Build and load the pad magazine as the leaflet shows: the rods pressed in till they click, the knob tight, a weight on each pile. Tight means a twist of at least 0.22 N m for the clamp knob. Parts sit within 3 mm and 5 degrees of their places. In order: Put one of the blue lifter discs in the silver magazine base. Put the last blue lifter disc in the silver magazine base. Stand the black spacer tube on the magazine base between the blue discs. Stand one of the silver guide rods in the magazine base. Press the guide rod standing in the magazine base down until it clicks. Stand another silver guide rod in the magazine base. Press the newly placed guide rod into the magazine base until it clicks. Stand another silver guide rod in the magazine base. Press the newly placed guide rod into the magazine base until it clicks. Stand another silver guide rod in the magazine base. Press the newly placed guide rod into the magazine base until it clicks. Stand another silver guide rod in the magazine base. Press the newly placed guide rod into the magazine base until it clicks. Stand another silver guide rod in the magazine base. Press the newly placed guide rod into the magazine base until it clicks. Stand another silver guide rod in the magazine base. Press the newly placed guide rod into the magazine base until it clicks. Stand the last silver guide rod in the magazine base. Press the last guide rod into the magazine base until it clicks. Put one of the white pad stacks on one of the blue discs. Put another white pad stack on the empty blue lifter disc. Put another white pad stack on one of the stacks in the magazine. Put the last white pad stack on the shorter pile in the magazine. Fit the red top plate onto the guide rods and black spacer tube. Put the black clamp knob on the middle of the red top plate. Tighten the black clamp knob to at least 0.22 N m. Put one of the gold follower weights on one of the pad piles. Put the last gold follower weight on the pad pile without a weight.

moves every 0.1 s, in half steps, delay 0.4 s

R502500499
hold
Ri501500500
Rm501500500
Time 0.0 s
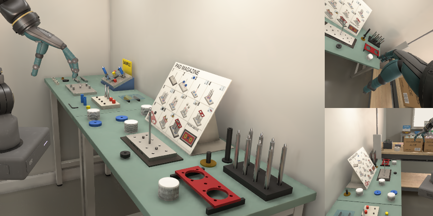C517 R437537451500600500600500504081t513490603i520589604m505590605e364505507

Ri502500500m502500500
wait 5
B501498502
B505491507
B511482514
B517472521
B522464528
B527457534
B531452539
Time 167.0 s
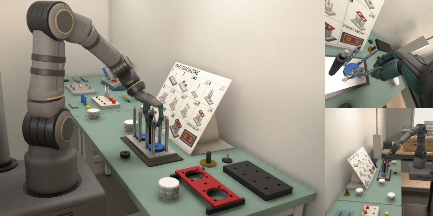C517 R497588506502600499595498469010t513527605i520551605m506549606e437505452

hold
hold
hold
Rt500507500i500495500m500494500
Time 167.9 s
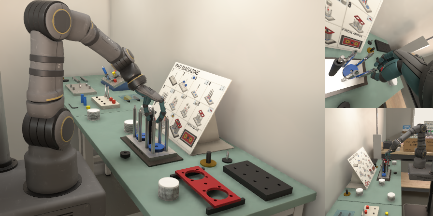C517 R498583506500600500595500469017t513524605i520554605m506555606e436505449

R502502499t500503499m499498499
R502508499t501507497i499498499m499496497
R502514499t501511495i498497498m499495496
R502520499t501513495i498496498m500494497
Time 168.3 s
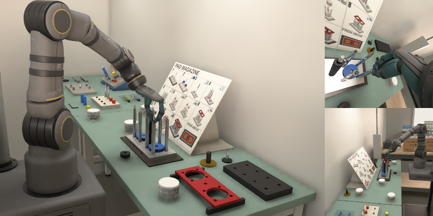C517 R498583506500600500595500469003t513532605i521548606m506547606e436505449

R502522499
R502526499
Ri499496498
R501526502
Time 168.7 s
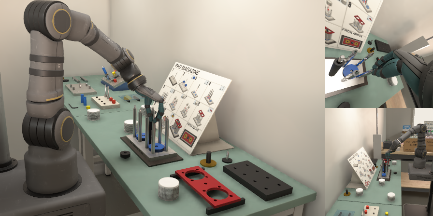C517 R498584506500600500595500469001t513533605i520546605m505546606e436505449

R501520502
R501508502
R500498500
R501492502
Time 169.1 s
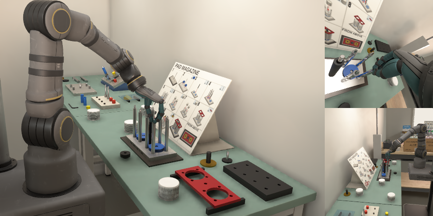C517 R498584506501600500595499469000t512533605i520545605m506546605e436505450

R503490501
R503490501
hold
hold
hold
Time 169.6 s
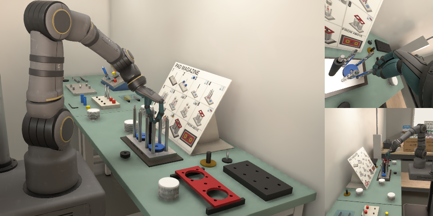C517 R498584506500600500595500469000t512534604i520546605m506547606e436505449

Rt501506498i499497499m499496498
R503494501502502499500t501500500i500499500m500501500
Rt500499500i500501500
R502494499500500500500t500498500i500502500m500502500
R501480497500498500500t500498500i500503500m500503500
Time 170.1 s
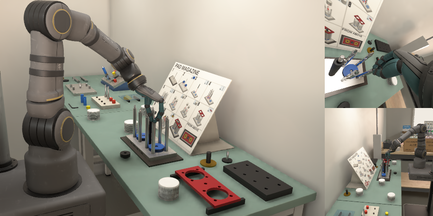C517 R498583506500600499595500469000t512534604i520546605m506547606e436505449

R500460500500496500500t501498500i500504500m500504500
R495440516500490500500t501492500i500509500m500508500
R487432539500484500500t501487500i500513500m500512499
R475450571500478500500t500483500i500517500m500516499
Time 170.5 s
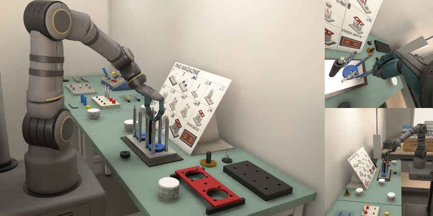C517 R498582506500600500595500468004t511531605i520547605m506548606e436505449

R463474600500476500500t500481499i500519500m500517499
R456496617500474500500t500481500i500519500m500518500
R454504625501474502500t500484500i500515500m500515500
R454508625501474502500i500508500
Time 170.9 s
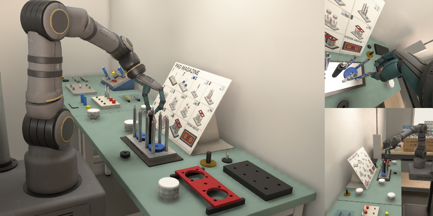C517 R496573510501600500597500474022t512523605i520558605m506557606e436505447

R452508626501476502500
R452510626500476500500
R454512625500474500500
R455524622502472499500e493536583
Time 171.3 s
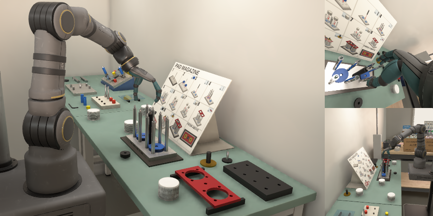C517 R490572529500600500599500488064t512502605i520579605m506578605e436506456

R456540617503470501500
R460564603503468501500
R468584588503468501500
R478602564502468499500
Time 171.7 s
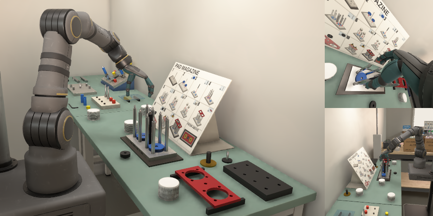C517 R482573549500600499600500502069t512499605i520580605m506580605e437510470

R485610544502470499500
R492600523502476499500
R496582509501482502500
R501550502
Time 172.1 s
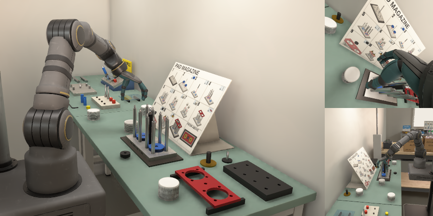C517 R475584566500600499598500519069t512499605i520580605m506580605e436516483

hold
hold
hold
hold
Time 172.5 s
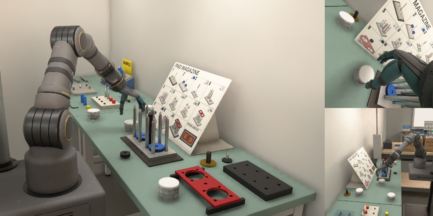C517 R473600571500600499595500532069t512499605i520580605m506580605e436521489

R500516500
R499532498502498499500
R499546498
R499546498
R502532499
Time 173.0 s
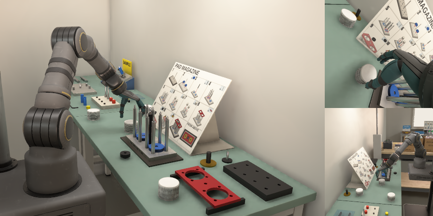C517 R474601571500600500594500533069t512499605i520580605m506580605e437522489

R502518499
hold
hold
hold
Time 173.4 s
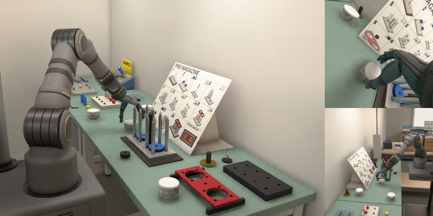C517 R473607571500600500594500534069t512499605i520580605m506580605e436523491

Rt500502500i500498500m500497500
Rt500504500i500495500m500495500
hold
Rt500503500i500495500m500495500
Rt500503500i500495500m500495500
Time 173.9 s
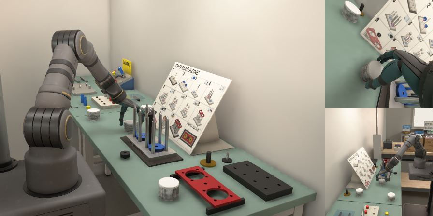C517 R473610571500600500594500534069t512499605i520580605m506580605e436524492

Rt500503500i500495500m500495500
Rt500503500i500495500m500495500
Rt500503500i500495500m500495500
Rt500499500i500495500m499500500
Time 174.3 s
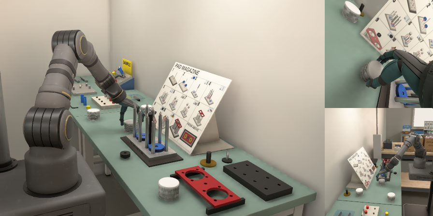C517 R473610571500600500594500534059t512503605i520575605m506575605e436524492

Rt500502500i499499500m500499500
Rt501508500i499499500m500498500
Rt501513500i499497500m500495499
hold
Ri500494500m500494499
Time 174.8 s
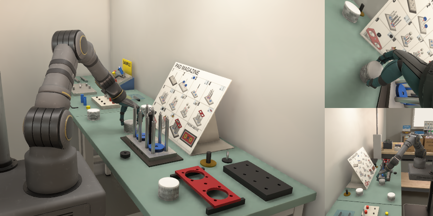C517 R473610571500600500594500534054t512503605i520569605m505570605e436524492

hold
hold
R502478499t500511499m500494499
R502454499
R502416499500498500500
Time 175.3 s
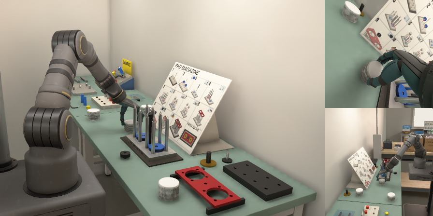C517 R473610571500600500594500534051t513506605i520570606m505570605e436524492

R503392496500494500500
R506372490500492500500
R511368478500492500500
R521376455500492500500
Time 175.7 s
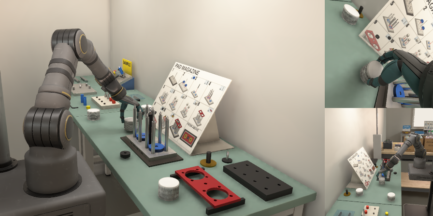C517 R473606571500600500594499534051t513506605i520569606m506570605e436523491

R535390431500492500500
R545412407498492501500
R553432392498494501500
R556448385498494501500
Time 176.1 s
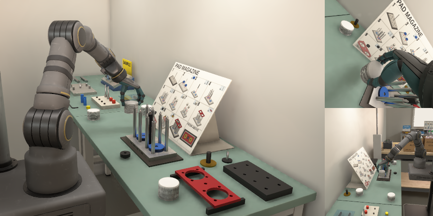C517 R474586569501600501593499538051t512506604i520569606m506570605e437517484

R555460386500494500500
R545484410500494500500
R530510438500494500500
R517520468498496501500
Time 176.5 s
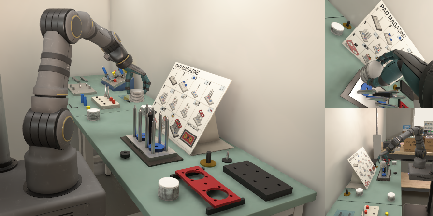C517 R481572555500600501591499542051t512506604i520569606m506570605e438509469

hold
hold
hold
hold
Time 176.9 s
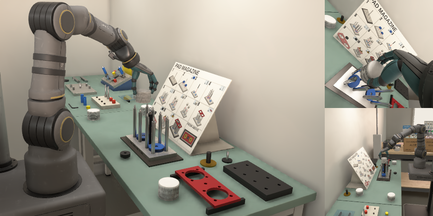C517 R488570541501600501589499545051t512506604i520569606m506570605e437506455

hold
R502502499
R503504501503500501500
R503514501
R504524500
R504532498
R502538499
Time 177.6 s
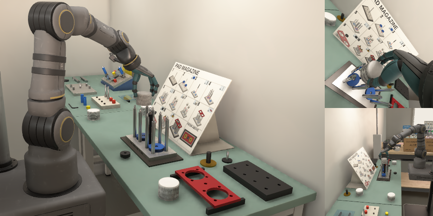C517 R488571540500600500589500546051t512506604i520569606m506570605e437506455

R502552499
R502570499
R502588499
R502598499
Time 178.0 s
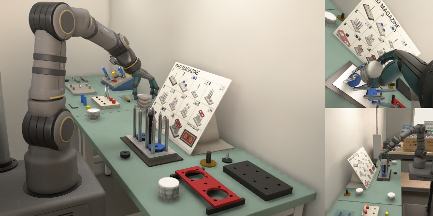C517 R488574540500600501589499546051t512506604i520569606m506570605e437506455

R501594497
R501584497
R501564497
R502546499
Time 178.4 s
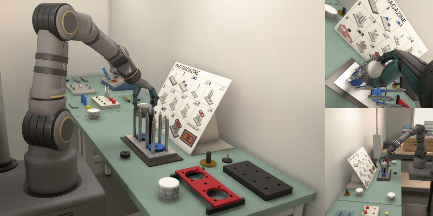C517 R488584540500600501589499546051t512506604i520569606m506570605e438506459

R502526499
hold
hold
hold
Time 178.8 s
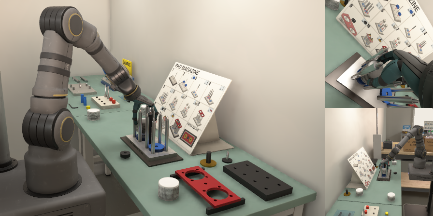C517 R488599540500600501589499546051t512506604i520569606m506570605e439508465

Rt500508500i500496499m500496499
R502500499500502500500t500503500i500499500m500498500
Rt500499500i500501500m500501500
R502498499500500500500t500499500i500502500m500502500
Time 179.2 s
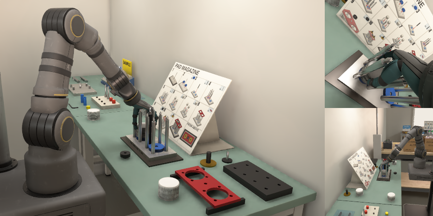C517 R488602540500600501589499546051t512506604i520569606m506570605e440509467

R502482499t500498500i500502500m500502500
R502462499t500498500i500503500m500503500
R502432499t500495500i500506500m500507500
R501410497t500494500i500508500m500508500
R501394497t500496500
R500392500
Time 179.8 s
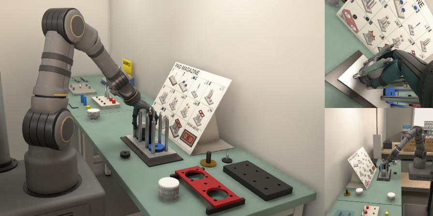C517 R488602540500600501589499545055t512504604i521571605m506572605e440509467

R500406500i499501500
R500426500
R502454499
hold
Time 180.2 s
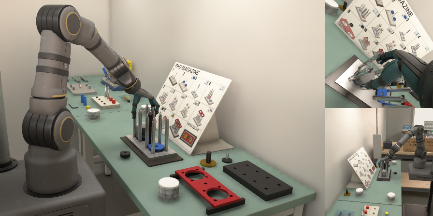C517 R488589540500600502589499545068t512498604i521579606m506579605e438507460

hold
hold
hold
hold
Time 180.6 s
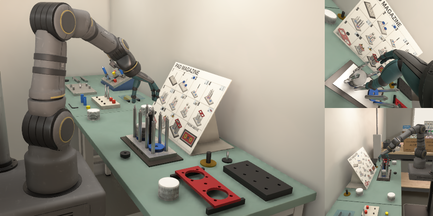C517 R488576540500600502589499546069t512498604i520580606m506580605e437506456

B499506500
B497517500
B494530500
B491542500
B489552500
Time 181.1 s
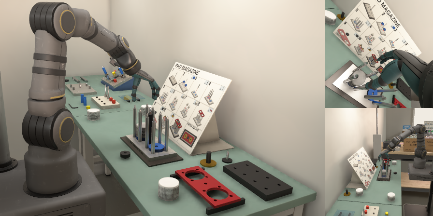C517 R488575540500600501589499546069t512498604i520580606m506580605e437506456

B488559500
B488564500
B487566499
B487566499
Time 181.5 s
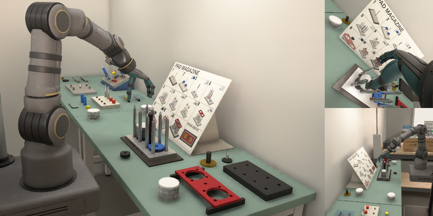C517 R482575548500600502589499546069t512498604i520580606m506580605e430506464

B487564500
B489559500
B490550500
B492540499
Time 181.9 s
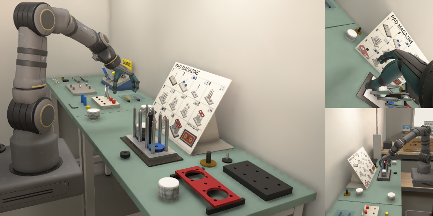C517 R465575569500600501589499545069t512498604i520580606m506580605e414506485

B494528500
R503498496 B497516500
hold
hold
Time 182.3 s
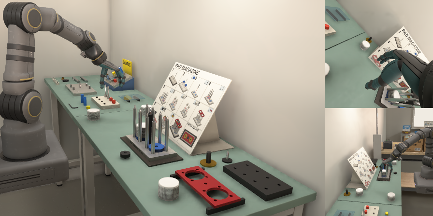C517 R450575589500600501589499545069t512498604i520580606m506580605e398506504

hold
hold
hold
hold
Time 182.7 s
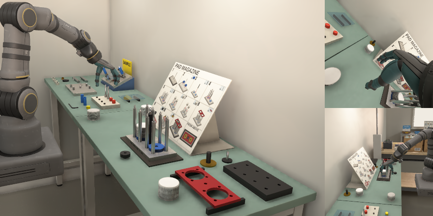C517 R445575595500600501589499545069t512498604i520580606m506580605e393506510

hold
R515506510500498500500
R531514524500496500500
R556528545500492500500
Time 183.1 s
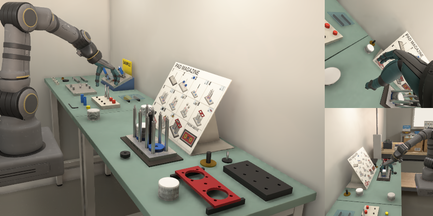C517 R445575595500600501589499545069t512498604i520580606m506580605e393506510

R573538559500488500500
R585544570500484500500
R593546575500484500500
R596548577500484500500
R597550579500484500500
